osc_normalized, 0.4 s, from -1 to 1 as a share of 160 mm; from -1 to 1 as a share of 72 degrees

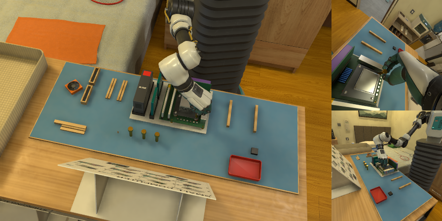R 556 -244 99, 0 0 -100, 46 89 -1, 9, tips 14 35 124, 24 60 125, 6 57 126, -10 43 56, -22 42 51. Base. Camera 1210 -505 1113, -54 12 -83, 15 99 5

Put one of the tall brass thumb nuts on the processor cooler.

[-0.005, 0.007, 0.001, 0.001, 0.005, -0.642, 1.00, 0.000, 0.000, 0.000, 0.000, 0.000, 0.000, 0.000, 0.000, 0.000, 0.000, 0.000, 0.000, 0.000, 0.000, 0.000, 0.000, 0.000, 0.000]
